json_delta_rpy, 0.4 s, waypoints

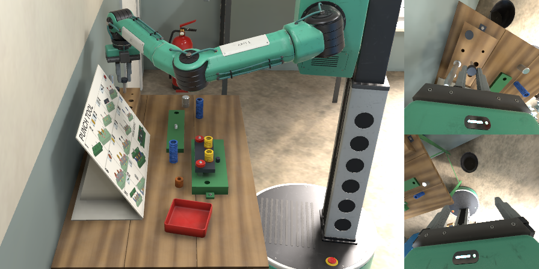R 478 -243 336, 0 0 -100, 0 -100 0, 110. L 720 133 137, 1 0 -100, -91 -42 -1, 23. Base. Camera 234 1751 962, 11 -84 -53, -99 -14 2

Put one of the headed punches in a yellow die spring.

{"right": {"position": {"x": -0.1, "y": 0.9, "z": 0.3}}, "left": {"position": {"x": -117.7, "y": 87.4, "z": 13.1}, "rotation": {"roll": 0.3, "pitch": 0.7, "yaw": 22.2}, "grip": 0.00}, "base": {"forward": 0.0, "left": 0.1, "turn_left": 0.0}}
